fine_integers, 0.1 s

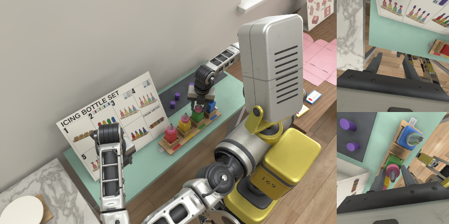R 336 -69 121, 0 0 -100, -79 -61 0, 44. L 320 370 193, 1 0 -100, -5 -100 0, 57. Base. Camera -37 497 947, 43 -43 -79, -70 -71 0
33642,-6919,12141,-28208,13790,-42,4389,32033,37023,19319,-31366,745,-136,5732,0,0,0

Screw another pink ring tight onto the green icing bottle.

33648,-6910,12141,-30835,5883,-31,4388,32033,37022,19315,-31366,743,-136,5732,2,2,-1
